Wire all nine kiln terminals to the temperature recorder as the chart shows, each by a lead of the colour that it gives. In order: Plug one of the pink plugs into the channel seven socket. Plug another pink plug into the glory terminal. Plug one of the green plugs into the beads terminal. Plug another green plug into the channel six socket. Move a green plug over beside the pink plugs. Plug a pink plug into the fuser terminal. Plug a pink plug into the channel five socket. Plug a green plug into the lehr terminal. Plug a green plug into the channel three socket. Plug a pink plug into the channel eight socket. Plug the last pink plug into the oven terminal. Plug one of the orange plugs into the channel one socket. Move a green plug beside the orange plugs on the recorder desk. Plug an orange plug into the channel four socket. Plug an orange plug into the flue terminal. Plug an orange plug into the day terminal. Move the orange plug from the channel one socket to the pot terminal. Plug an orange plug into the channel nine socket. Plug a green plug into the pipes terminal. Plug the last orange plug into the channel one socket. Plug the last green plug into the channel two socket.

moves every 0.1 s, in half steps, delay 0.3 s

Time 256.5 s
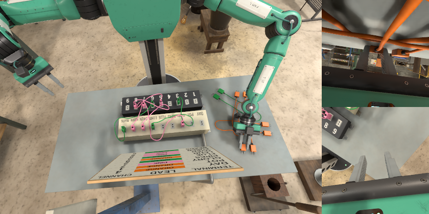C564 R384628335520597484435501424038e314592415 L594704286490556418599500487024e626617400

L494466393506494499500
L486468390508490499500
L473456417512484499500
Re500498496 L462440458516480497500e412386410
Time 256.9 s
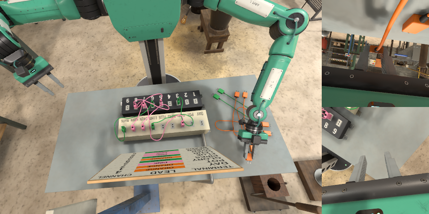C564 R384628335520597484435501424038e314592415 L593694270491558419599501489024e622608389

L461442527520474498500e449386459
L464458587524468500500e495414506
L470478614530466503500e520446528
L472490614533466507500e525476530
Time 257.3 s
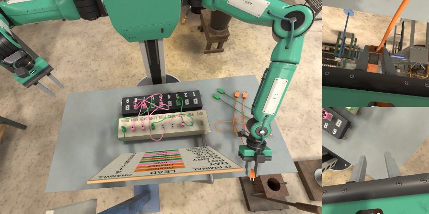C564 R384628335520597484435501424038e314592415 L587684255501565424600501501024e604590367

L470496606533464509500e531506531
L471498600533462511500e532522529
L471498598533462515500e528530525
L471496594531462517500e522532520
